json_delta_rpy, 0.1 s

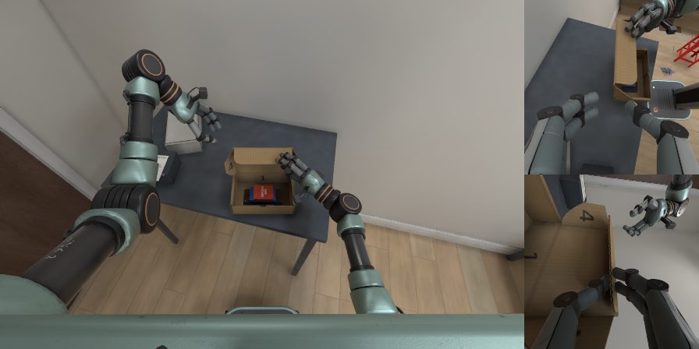R 569 -63 961, 67 74 10, -14 0 99, 0, tips 0 -6 144, 12 8 146, -12 10 147. L 617 145 1036, 0 -53 -85, -100 0 0, 37, tips 0 27 146, 12 -26 146, -12 -26 146. Base. Head 0 55. Camera 124 0 1523, 57 0 -82, 0 -100 0

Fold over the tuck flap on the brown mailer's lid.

{"right": {"position": {"x": -1.7, "y": -0.5, "z": 5.1}, "rotation": {"roll": 0.0, "pitch": 4.1, "yaw": 0.1}, "thumb": {"thumb_x": 0.0, "thumb_y": -4.1, "thumb_z": 2.0}, "index": {"index_x": 0.0, "index_y": 3.0, "index_z": 1.0}, "middle": {"middle_x": 0.0, "middle_y": 5.6, "middle_z": 2.0}}, "left": {"grip": 0.30}}
